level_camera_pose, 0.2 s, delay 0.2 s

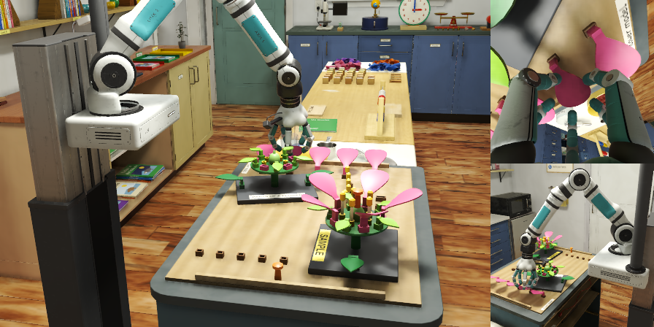R 132 545 1717, 5 97 24, 24 -25 94, 64, tips 0 -41 147, 38 -12 146, 23 32 147, -23 32 146, -38 -12 147. Base. Camera 634, -1 33 94, 100 3 0
R533636679505597524524475594064t500500500i500500500m500500500r500500500l500500500 B500500500

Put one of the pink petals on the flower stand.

R533639680506597524524475594074t500497500i504499500m503504500r497505500l496498500
